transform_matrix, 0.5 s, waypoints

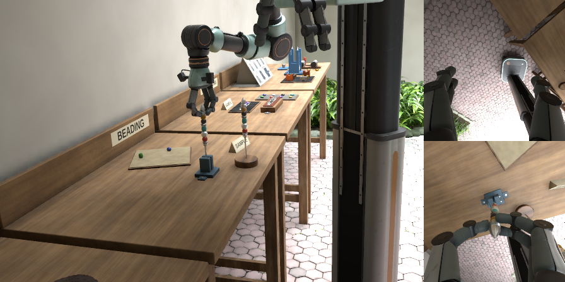R 270 -283 188, 0 0 -100, -87 -49 0, 8, tips 0 -15 129, 12 9 131, -12 10 130. L 411 362 448, 0 0 -100, 0 -100 0, 126, tips 0 75 145, 12 -74 147, -12 -74 147. Base. Camera 819 946 501, -41 -87 -28, -90 44 -7
right matrix: 0.495 -0.869 0.000 0.270 -0.869 -0.495 0.000 -0.283 0.000 0.000 -1.000 0.188; gripper: 0.008; thumb: 0.000 -0.015 0.129; index: 0.012 0.009 0.131; middle: -0.012 0.010 0.130
left matrix: 1.000 0.000 -0.002 0.411 0.000 -1.000 0.000 0.362 -0.002 0.000 -1.000 0.448; gripper: 0.126; thumb: 0.000 0.075 0.145; index: 0.012 -0.074 0.147; middle: -0.012 -0.074 0.147
base: 0.000 0.000 0.000

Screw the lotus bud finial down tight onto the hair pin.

right matrix: 0.497 -0.868 -0.001 0.270 -0.868 -0.497 0.001 -0.282 -0.002 0.000 -1.000 0.188; gripper: 0.013; thumb: 0.000 -0.019 0.130; index: 0.012 0.013 0.131; middle: -0.012 0.014 0.131
